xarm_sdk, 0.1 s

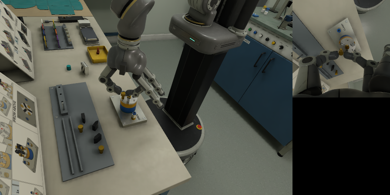R 579 207 938, 0 0 -100, -74 67 0, 12, tips 0 -19 157, 30 124 157, 0 17 160, -30 124 157. Base. Camera 841 601 1357, -51 -55 -66, -81 56 16
arm.set_servo_cartesian([579.4, 206.9, 937.6, -180.0, 0.0, -132.3])
arm.set_gripper_position(68)
arm.move_thumb(0.0, -19.0, 157.3)
arm.move_index(30.3, 124.1, 157.2)
arm.move_middle(0.0, 16.5, 159.8)
arm.move_ring(-30.3, 124.3, 157.2)
base.move(0.0, 0.0, 0.0)

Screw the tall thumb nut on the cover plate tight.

arm.set_servo_cartesian([579.1, 206.2, 937.5, -180.0, 0.0, -107.1])
arm.move_thumb(0.0, -19.3, 157.4)
arm.move_index(30.3, 124.2, 157.1)
arm.move_middle(0.0, 16.6, 159.7)
arm.move_ring(-30.3, 123.6, 157.8)
base.move(0.2, 0.1, 0.0)
